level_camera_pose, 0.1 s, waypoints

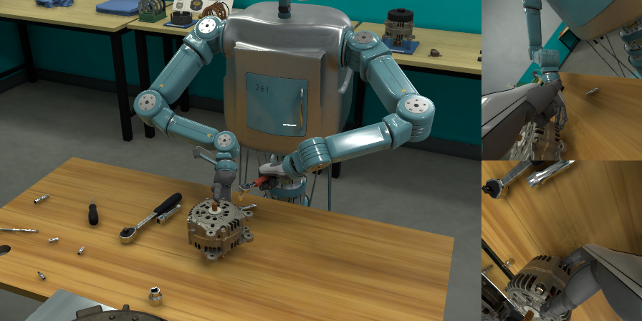R -73 865 1271, -5 0 -100, 0 100 0, 81, tips 15 -2 125, 21 95 127, 4 94 126. L 61 833 1293, -21 98 1, 76 17 -63, 0, tips 55 -100 78, 24 -43 56, 5 -41 54. Base. Camera 958, -1 48 87, 100 1 0
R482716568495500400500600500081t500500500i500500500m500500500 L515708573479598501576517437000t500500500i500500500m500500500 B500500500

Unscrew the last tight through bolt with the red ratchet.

R479716567518500402500600500066t503554492i499471501m500480498 L515708574479598501576517437000i500495499m500495498
